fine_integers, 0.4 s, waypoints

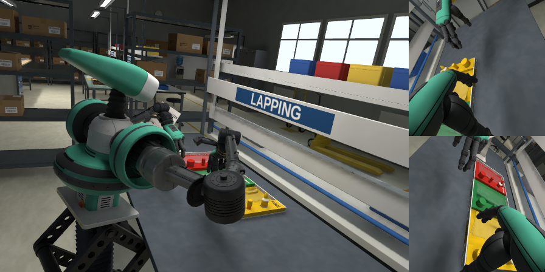R 351 -196 1045, 0 1 -100, 56 83 1, 96, tips 15 -12 123, 23 106 124, 7 106 125, -10 41 66, -22 39 60. L 350 83 1042, 0 0 -100, -14 99 0, 96, tips 15 12 123, 24 -106 124, 7 -106 125, -10 -40 66, -21 -39 60. Base. Camera -373 -892 1491, 66 70 -27, 75 -66 11
35143,-19566,104523,-9241,-29962,-147,9600,1505,-1202,12293,2333,10615,12391,669,10612,12492,-977,4062,6626,-2171,3936,5978,35018,8299,104193,2205,-31299,-2,9600,1487,1242,12293,2425,-10595,12424,664,-10635,12525,-958,-4048,6587,-2093,-3921,5952,0,0,0

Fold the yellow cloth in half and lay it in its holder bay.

done
